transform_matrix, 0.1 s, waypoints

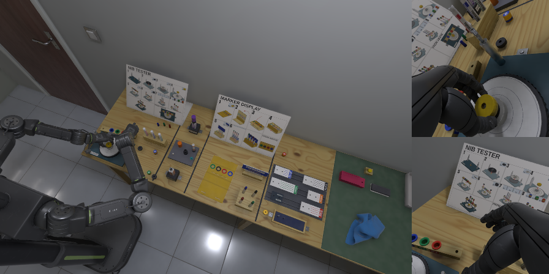R 572 -157 220, 0 47 -88, 100 -1 0, 81, tips 13 -10 103, 18 89 104, 3 90 105, -11 90 102, -24 88 86. L 514 -5 61, 1 0 -100, -78 62 -1, 28, tips 14 -19 105, 20 -61 106, 5 -58 105, -9 -36 47, -18 -35 43. Base. Camera 165 -775 1382, 41 16 -90, 36 -93 0
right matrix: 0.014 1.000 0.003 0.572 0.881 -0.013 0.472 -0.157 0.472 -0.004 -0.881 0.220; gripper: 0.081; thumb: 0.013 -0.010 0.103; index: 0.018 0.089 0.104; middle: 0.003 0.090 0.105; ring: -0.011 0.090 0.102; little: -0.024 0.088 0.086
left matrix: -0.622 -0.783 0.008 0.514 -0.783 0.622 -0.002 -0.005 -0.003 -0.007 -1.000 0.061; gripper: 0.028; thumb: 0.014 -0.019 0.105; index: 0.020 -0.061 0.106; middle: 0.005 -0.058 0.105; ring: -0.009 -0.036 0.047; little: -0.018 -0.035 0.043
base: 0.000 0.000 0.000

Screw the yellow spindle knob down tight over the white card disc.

right matrix: 0.013 1.000 0.002 0.571 0.879 -0.012 0.478 -0.157 0.478 -0.005 -0.879 0.220
left matrix: -0.631 -0.776 0.006 0.512 -0.776 0.631 -0.001 -0.006 -0.003 -0.005 -1.000 0.061; gripper: 0.031; thumb: 0.013 -0.017 0.105; index: 0.020 -0.063 0.106; middle: 0.005 -0.059 0.105; ring: -0.009 -0.036 0.046
